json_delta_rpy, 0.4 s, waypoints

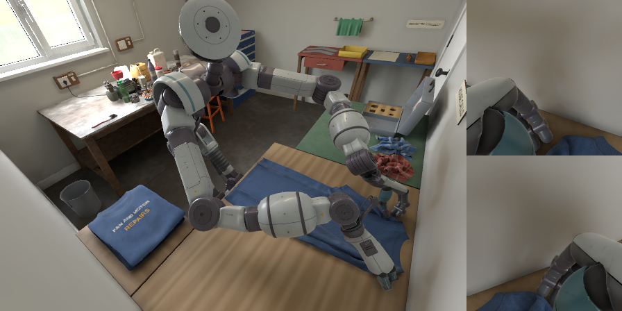R 969 -210 33, 30 28 -91, 72 -69 3, 28, tips 22 34 153, 29 82 155, 6 82 154. L 959 50 28, 30 -28 -91, -70 -72 -1, 24, tips 21 -36 153, 30 -80 154, 6 -80 154. Base. Camera 836 -713 797, -52 58 -63, 79 61 -8

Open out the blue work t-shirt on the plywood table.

{"right": {"position": {"x": -4.4, "y": -3.0, "z": 30.2}, "rotation": {"roll": -0.7, "pitch": -0.9, "yaw": 2.3}, "grip": 0.25, "thumb": {"thumb_x": 0.0, "thumb_y": -1.1, "thumb_z": 0.6}, "index": {"index_x": 0.0, "index_y": 1.0, "index_z": 0.0}, "middle": {"middle_x": 0.0, "middle_y": 1.1, "middle_z": 0.0}}, "left": {"position": {"x": -3.7, "y": 2.3, "z": 29.1}, "rotation": {"roll": 1.0, "pitch": -1.0, "yaw": -2.3}, "grip": 0.24, "thumb": {"thumb_x": 0.0, "thumb_y": 1.5, "thumb_z": 0.0}, "index": {"index_x": 0.0, "index_y": -2.4, "index_z": 0.0}, "middle": {"middle_x": 0.0, "middle_y": -3.0, "middle_z": 0.0}}}
